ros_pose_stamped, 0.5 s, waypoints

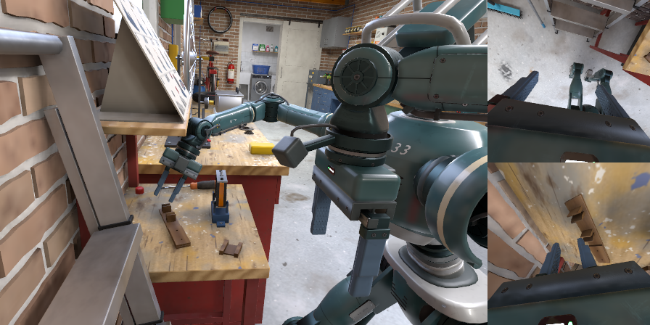R 581 -230 74, 43 34 -83, -89 4 -45, 34. L 321 266 227, 0 0 -100, 0 -100 0, 110. Base. Camera 493 573 444, -15 -94 -32, -99 13 6
right_pose: {position: {x: 0.5811, y: -0.2299, z: 0.0738}, orientation: {x: -0.692, y: 0.662, z: -0.039, w: 0.287}}
right_gripper: {position: 0.0336}
left_pose: {position: {x: 0.3205, y: 0.2661, z: 0.2270}, orientation: {x: -1.000, y: 0.000, z: 0.000, w: 0.000}}
left_gripper: {position: 0.1100}
base: {forward: 0.0000, left: 0.0000, turn_left: 0.000}

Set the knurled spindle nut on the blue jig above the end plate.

right_pose: {position: {x: 0.6428, y: -0.1697, z: 0.0516}, orientation: {x: -0.423, y: 0.864, z: 0.027, w: 0.271}}
left_pose: {position: {x: 0.3202, y: 0.2659, z: 0.2269}, orientation: {x: -1.000, y: 0.000, z: 0.000, w: 0.000}}
base: {forward: 0.0000, left: -0.0001, turn_left: 0.000}
